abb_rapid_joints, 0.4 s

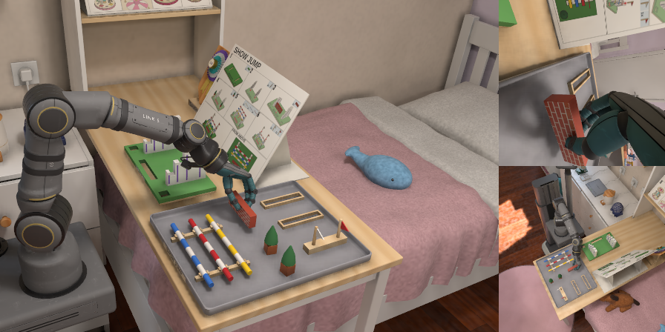R joints 25 2 22 115 -50 31 21, 495 -101 54, 0 -54 -84, 100 2 -1, 13, tips 13 25 104, 20 51 105, 6 51 106. Torso joints 347. Base. Camera -56 -993 796, 46 73 -52, 87 -49 7
MoveAbsJ [25.2,1.8,22.3,115.1,-49.6,30.6,20.6], vmax, fine, tool0;
g_MoveTo 12.9;
Set_thumb [13.5,25.4,104.4];
Set_index [20.4,51.3,105.0];
Set_middle [6.1,50.5,105.8];
Set_torso [346.9];
Set_base [0.0,0.0,0.0];

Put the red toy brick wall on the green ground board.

MoveAbsJ [19.2,-12.3,27.4,119.2,-40.5,47.3,18.2], vmax, fine, tool0;
g_MoveTo 0.3;
Set_thumb [14.9,42.0,98.7];
Set_index [19.1,44.4,102.7];
Set_middle [5.1,40.8,101.6];
Set_base [0.1,-0.1,0.0];
